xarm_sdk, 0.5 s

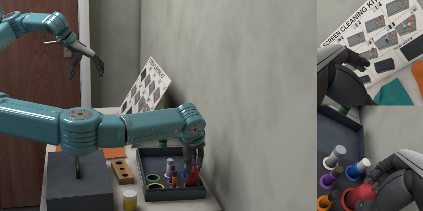R 669 -370 78, 0 0 -100, 72 70 -1, 28, tips 15 24 124, 21 68 125, 4 67 126. L 504 200 231, 0 0 -100, -100 0 0, 96, tips 15 12 123, 21 -106 124, 4 -106 125. Base. Camera 113 -1360 665, 39 86 -33, 92 -40 3
right.set_servo_cartesian([668.6, -370.0, 77.6, -179.7, -0.1, 134.0])
right.set_gripper_position(249)
right.move_thumb(15.0, 24.4, 124.2)
right.move_index(21.0, 67.6, 125.4)
right.move_middle(4.2, 67.4, 125.7)
left.set_servo_cartesian([504.4, 199.9, 230.9, 180.0, 0.0, -90.0])
left.set_gripper_position(850)
left.move_thumb(15.2, 12.0, 123.1)
left.move_index(21.2, -105.7, 124.2)
left.move_middle(4.1, -106.2, 125.3)
base.move(0.0, 0.0, 0.0)

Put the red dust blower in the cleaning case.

right.set_servo_cartesian([669.5, -369.7, 70.4, -180.1, 0.5, 134.0])
right.set_gripper_position(119)
right.move_thumb(15.0, 34.4, 122.2)
right.move_index(21.0, 60.9, 123.6)
right.move_middle(4.1, 63.1, 124.4)
left.set_servo_cartesian([504.2, 200.0, 230.6, 180.0, 0.0, -90.0])
